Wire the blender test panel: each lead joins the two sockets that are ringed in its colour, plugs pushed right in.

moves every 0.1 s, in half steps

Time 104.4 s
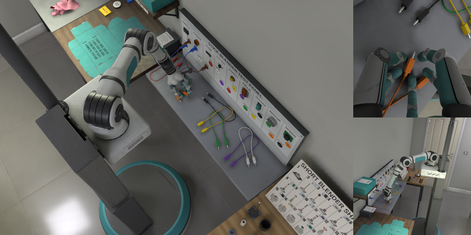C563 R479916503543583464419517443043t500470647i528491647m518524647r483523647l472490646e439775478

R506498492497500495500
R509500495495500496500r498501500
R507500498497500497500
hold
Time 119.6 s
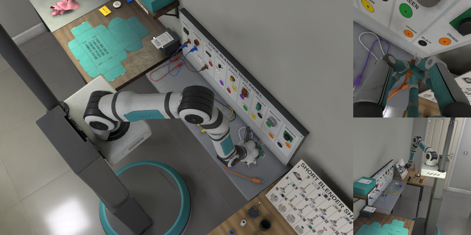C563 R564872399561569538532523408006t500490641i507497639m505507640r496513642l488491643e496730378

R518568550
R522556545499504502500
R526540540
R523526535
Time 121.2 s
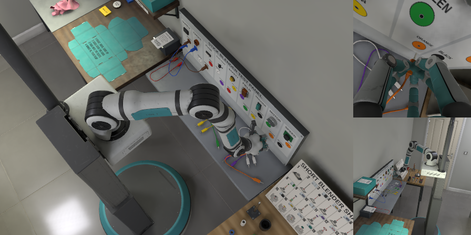C563 R572886411561570536530522407007t500489641i507497639m505507640r496513643l488491643e502746390

R502496504497498500500
R508494509495498503500
R509494511
R508496509r505483489l515512488
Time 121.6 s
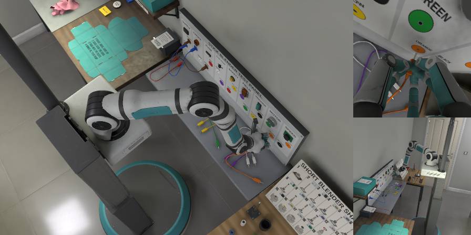C563 R574886413560572535530521407007t500489641i507497639m505508640r496513643l488491643e502745391

R508498506
R508498506
R506498505
R506498505
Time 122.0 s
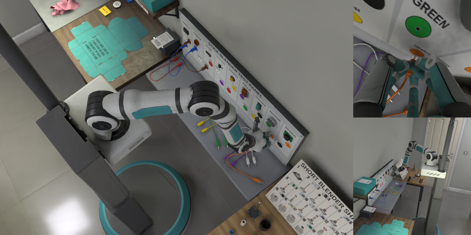C563 R576886414560572535530521407007t500489641i507497639m505508640r496513643l488491643e502746392

hold
hold
hold
R502496504t500513491i482506486m488484485r511476481l524515479
R508496506t500515489i480507483m487482482r512474478l526516476
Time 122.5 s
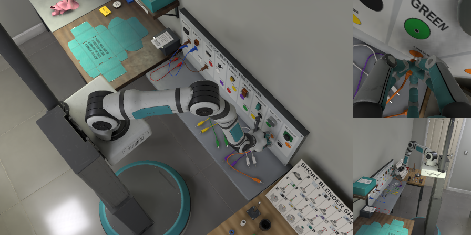C563 R576886415560572535530521407006t500489641i507497639m505507640r496513642l488491643e502746393

R511498509t500515489
R512498510t500517487i479507481m486480479r513472475l528517473
R511498512t500519485i476508477m483477475r517470470l531518469
R512496510t500522482i473509472m482474470r518467464l534519463
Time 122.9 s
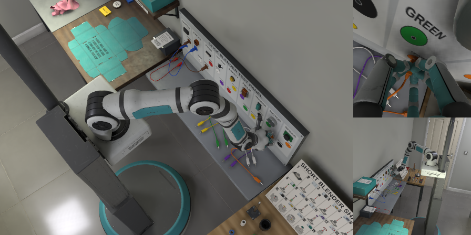C563 R579886416559572535530520407005t500490640i506498638m505508639r496513642l489491643e502747394

R512496510t500523480i471509469m481473467r519466461l535520460
R512498510i472509470
hold
R509496508501500498500m481473468
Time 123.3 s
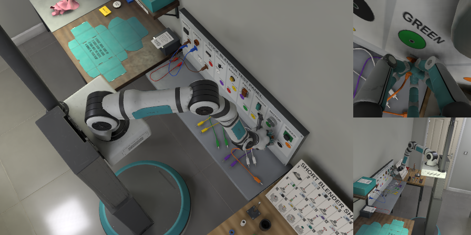C563 R579886417559573535530520407005t500491640i505498638m505508639r496513642l489491643e502747395

R502496504
R496496499
hold
R496496499
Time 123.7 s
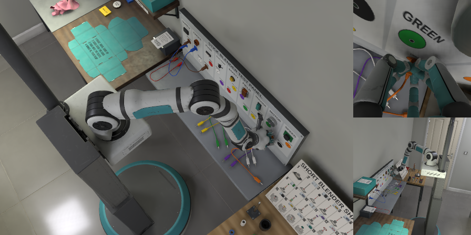C563 R579886417560572535530521407005t500491640i505498638m505508639r497513642l489491643e502747394

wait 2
Rt500519484i475508475m483476473r517470467l532517466
R494496500t500505495i491503492m493489490r508484486l517510485
Rt500487504i514496505m507509504r493504501l493501500
Rt500480506i523493508m512517507r487512504l483498504
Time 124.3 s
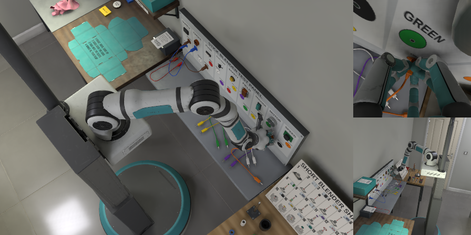C563 R579886417560572535530521407014t500484642i510496639m508510640r495515642l486490642e502747394

Ri521494508r486513505l481498505
Ri520494507r487511504l484500504
Ri519494507r494504502l494501502
Rt500499501i519493506r499500500l500501500
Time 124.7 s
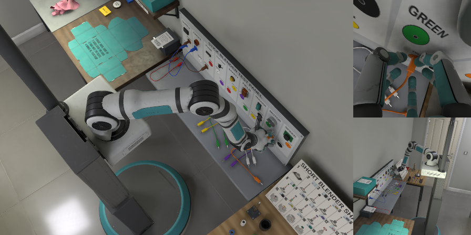C563 R578886416560572535530521407045t500470646i519494643m517524646r481526647l470490647e502747394

R506494502i521493506r501498500
R504492501i522492506
R500486497i523492506
R492480494i522492505
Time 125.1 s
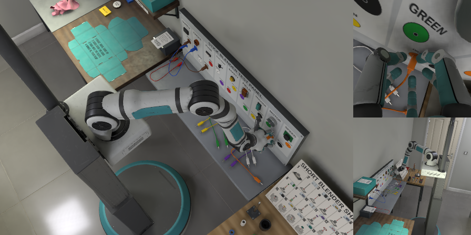C563 R577886416560572536530521407044t500470647i525492646m517524646r482525647l471490647e502746393

R480468486i520493504
R468456479
R458442470501500498500i508497501
R450430466504502495500i491503498
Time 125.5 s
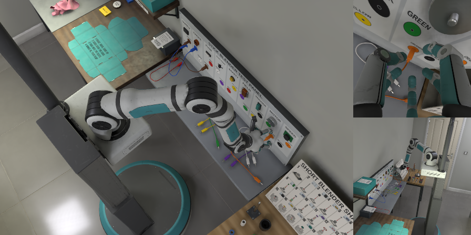C563 R570875410561571536530521407044t500470647i544485650m517524646r482524647l471490647e499736390

R449428470504504493500i486505497
R452436476505510491500i486505497
R453452484506518492500
R451472490504526495500
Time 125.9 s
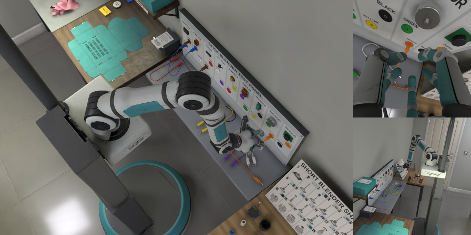C563 R560863406568566532522523405044t500470647i529490647m517524646r482524647l471490647e494723387

R448486493501530498500
R447494495500534497500
R447498495498536499500
R445498493500536500500
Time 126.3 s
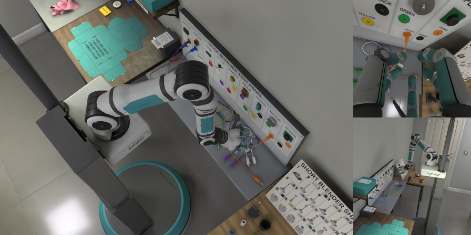C563 R549862404574566514498523403044t500470647i529491647m517524646r482524647l471490647e493720394

R445498493500536500500
R445500493500538500500
R447498495500538500500
R447498495498536499500
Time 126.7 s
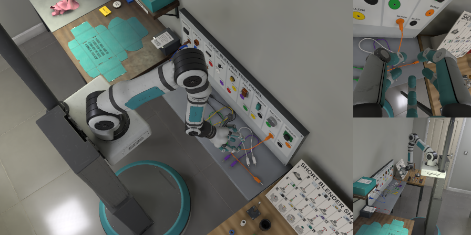C563 R539862402575566496474524406044t500470647i529491647m517524646r482524647l471490647e492719405

R445500493498536499500
R447500492500538500500
R448498493500536500500
R453498494500534500500
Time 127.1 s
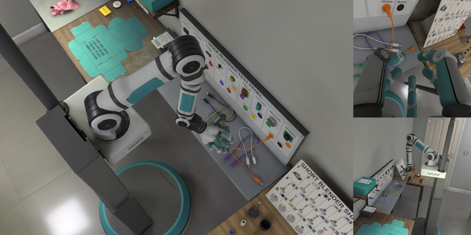C563 R528862400572565476450524416044t500470647i529491647m517524646r482524647l471490647e489720417

R460498495500528500500
R471498497500522500500
R483500496500514500500
R493500496
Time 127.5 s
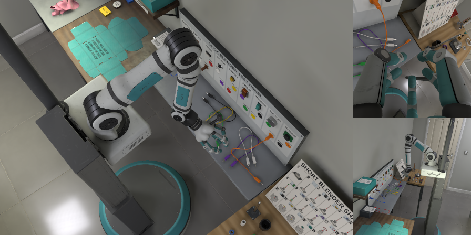C563 R521862399567565464437524426044t500470647i529491647m517524646r482524647l471490647e486720424

hold
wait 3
R501500498
hold
hold
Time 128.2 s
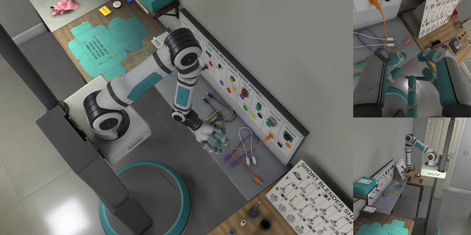C563 R521862399567565464437524426044t500470647i529491647m517524646r482524647l471490647e486720424

hold
R511492493500502500500
R526488491500506500500
R547486485500510500500
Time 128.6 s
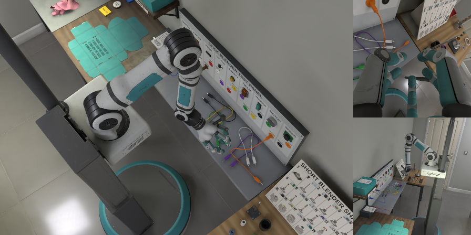C563 R525861398565565462435523428044t500470647i529491647m517524646r482524647l471490647e486719423

R563488477499516502500
R583492473500520500500
R594498472500520500500
R595502470500520500500
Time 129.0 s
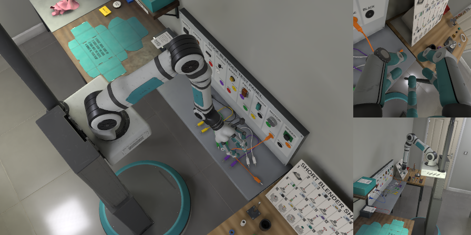C563 R544860392559566453425523438044t500470647i529491647m517524646r482524647l471490647e488718417

R591504469500520500500
R576520472502518501500
R562538476503514503500
R540562481503508503500
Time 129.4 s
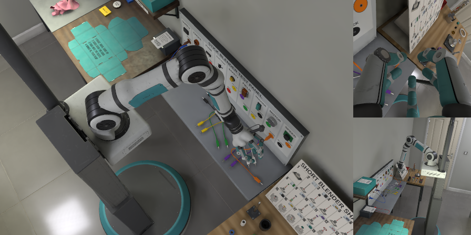C563 R560866387552567447418522448044t500470647i529491647m517524646r482524647l471490647e494726412

R523580482505504504500
R511594483506502505500
R507596485506502505500
R506594487506500505500
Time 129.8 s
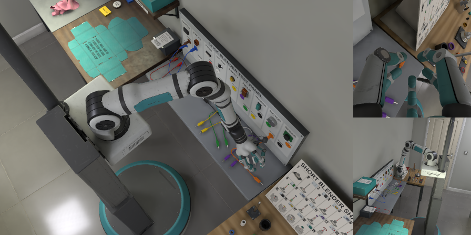C563 R562887383548571448416521451044t500470647i529491647m517524646r482524647l471490647e500744410

R506588487506500502500
R506578487
R505566488502500501500
R504548493
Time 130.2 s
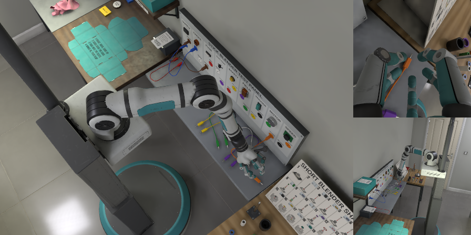C563 R564904381546573450415520451044t500470647i529491647m517524646r482524647l471490647e502760407

R504532495
R501516498
R498504499
hold
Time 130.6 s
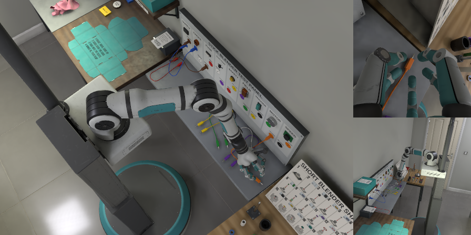C563 R565907380547573450415520451044t500470647i529491647m517524646r482524647l471490647e502765407

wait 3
R497496500
hold
hold
R497498500
hold
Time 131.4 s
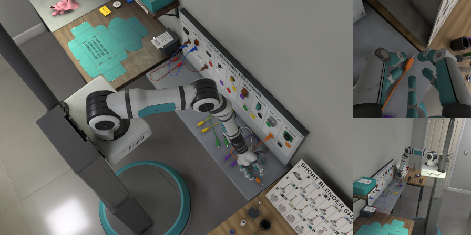C563 R565907381547573450415520451044t500470647i529491647m517524646r482524647l471490647e502765407

R498498499
R501504493
R503512487501500498500
R505520481
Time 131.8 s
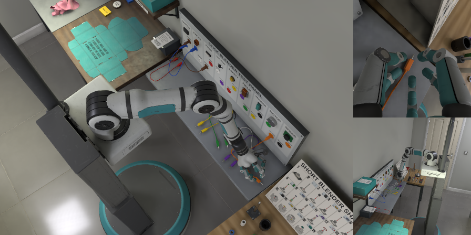C563 R565908379547573450415521451044t500470647i529491647m517524646r482524647l471490647e502766406

R507524480
R504526483
R503522490
R500518494
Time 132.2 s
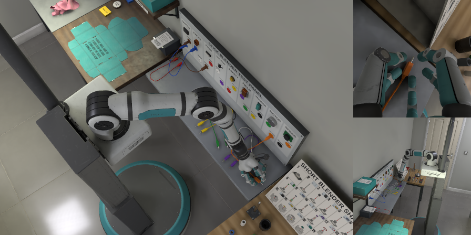C563 R567914376547573450415521451044t500470647i529491647m517524646r482524647l471490647e502772403

R500510497
R498504499
hold
R498500499
Rl498501501
R498500499t500502500i498500500m500499501r499499501l500501501
R498504499t500506500i495501500m498496501r502496501l503502501
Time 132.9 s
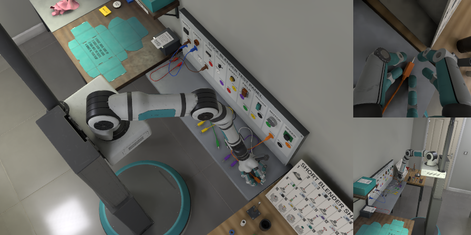C563 R567915376547573450415521451043t500470647i528491647m517524646r484523646l473490646e502774403

R498506499t500509500i492503500m496494500r504494500l507503500
Rt500506500i490503500m495494500r502496500l504502500
R498502499t500506500i495502500m496495500r502496501l504502501
Ri495502500m497495500r501496501l503502501
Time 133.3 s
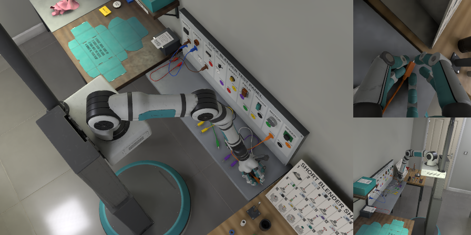C563 R567916376547573450415521451027t500479647i520493647m513518647r488518646l480492646e502775403

Rt500506497i493502496m495493496r503493497l507504497
Rt500513492i482506488m489485488r510484488l517507488
Rt500500501i500500501m499500500r500498499l501503499
Rt500496503i505498504m503504504r496499502l498503502
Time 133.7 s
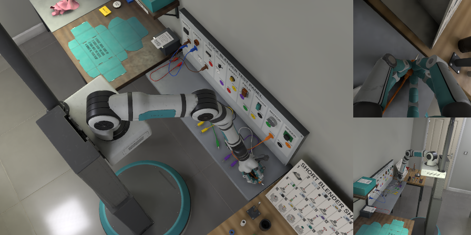C563 R567917376547573450415521451011t500487643i510496642m507509642r494515644l487491644e502775403

Rt500496502i505499503m503504503r495498501l497504501
Rt500498501i503499502m502503502r497498501l499503501
Rm501501501l500503500
Rt500500501i500500501m500500501r498499500l499503500
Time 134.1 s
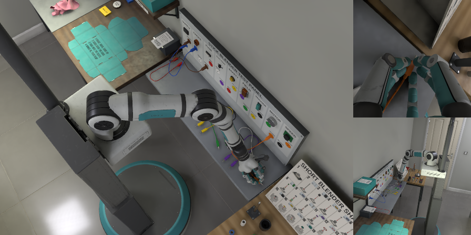C563 R567916376547573450415521451021t500482646i517494647m510514646r490517647l482492647e502775403

Rt500503499i496501498m498497499r501495498l504504498
Rt500509495i488504493m493490493r507488493l513506493
Rt500514492i481506488m489484488r512481487l520508487
Rt500512493i484505489m490486489r510481487l519509487
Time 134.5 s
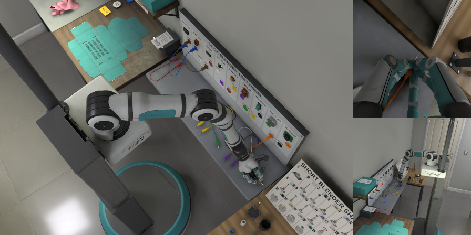C563 R567916376547573450415521451008t500489643i509497642m506508642r495514645l487492645e502775403

Rr508482488
Rr507483489
Rt500505497i491503494m495492494r505486492l512509492
Rt500503498i494502496m497495496r503489494l509508494
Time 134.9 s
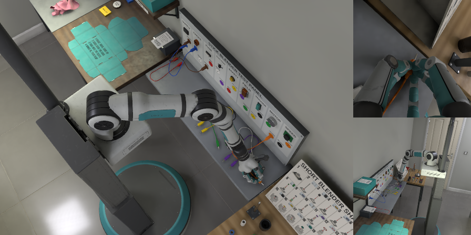C563 R567916376547573450415521451007t500489643i508497642m505508642r495514644l488491644e502775403

R497496500t500505497i492503495m495493495r504486492l511509493
R496488502t500510494i486505490m491488490r508481487l517511487
R495480503500498500500t500510493i485505489m491487489r509480486l518512486
R496470505503496500500t500510493i485505489
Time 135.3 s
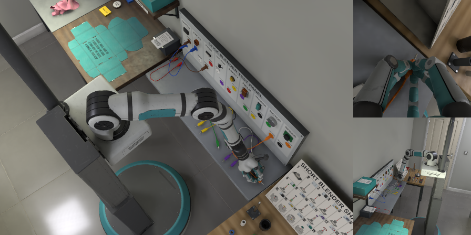C563 R566915376547573451416521451007t500490643i508497642m505508642r495514644l488491644e502773403

R495462506503492500500
R499456507501486498500
R502458507503480500500
R508460506504472498500
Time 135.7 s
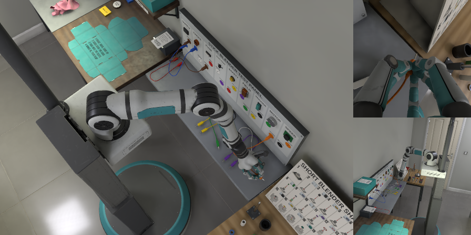C563 R567906378552574457421523443006t500490642i508497642m505508642r496514644l488491644e503763402

R509462508507468498500r508480486
R509464508507466498500
R510464506507464498500t500512493i482506487m489484487r510478484l521513484
R510464506507464498500t500511493i484505488m490486488r509479485l519512485
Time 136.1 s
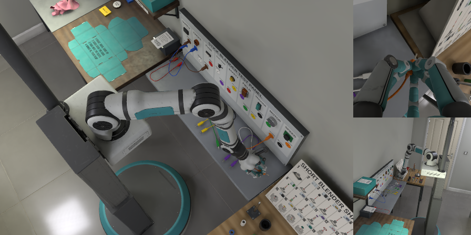C563 R570899380562574475438526426006t500490642i508497641m505508642r496514644l488491644e503754395

R512462507507464498500i483506487m489485487r509478484l521513484
R512464507507464498500t500514490i480507484m487482484r511475480l523514481
R512464507507464498500t500516488i477507481m486480481r513473477l526515478
R512464507507464498500
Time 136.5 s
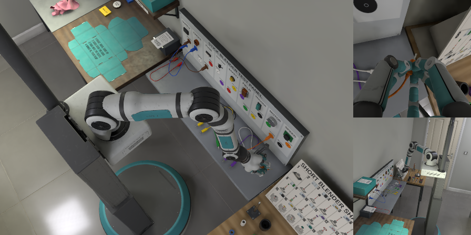C563 R572892382566574493457530415006t500491642i507498641m505508642r496513644l488491644e502747387

R512464507507464498500i478507481r513474477
R512462507507464498500t500515489
R511462509507464498500
R512462507505464497500
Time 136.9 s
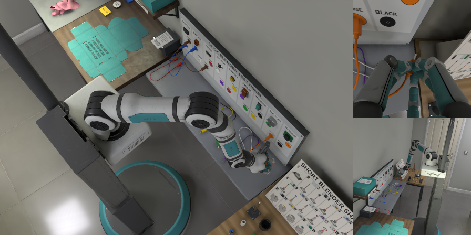C563 R576883384566573516484536408005t500491642i507498641m505508642r496513644l489491644e500742379

R512464507505464497500
R514464509507464498500
R512464510507464498500
R514464509507464498500t500513491i481506485m487482484r511476481l523514481
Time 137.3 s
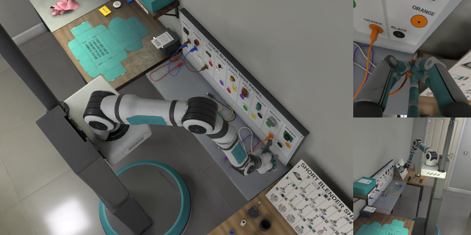C563 R579876387561571536508540409005t500491642i507498641m505508642r496513644l489491644e498740374

R512466510506466500500t500512492i482506486m488484485r511477482l522513482
R515474513503474500500t500509495i486504490m491487490r508481487l517512487
R520480517503480500500
R519488518503488500500t500509494
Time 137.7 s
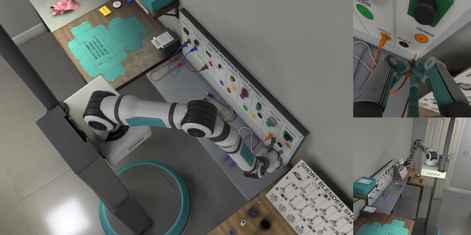C563 R582871389553570548525542413006t500490642i507498641m505508642r496513644l488491644e498741372

R517492514501494498500m491487489r508481486
R509494508
hold
hold
Rl518511487
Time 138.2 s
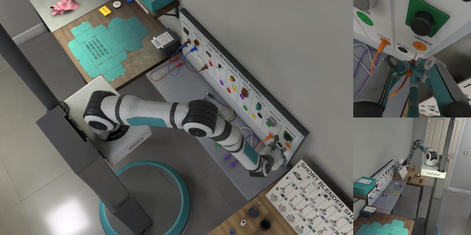C563 R586870392551569551529542414006t500490642i507497642m505508642r496514644l488491644e498742373

hold
hold
R502498504503500497500
R508498509505500494500
R509498511
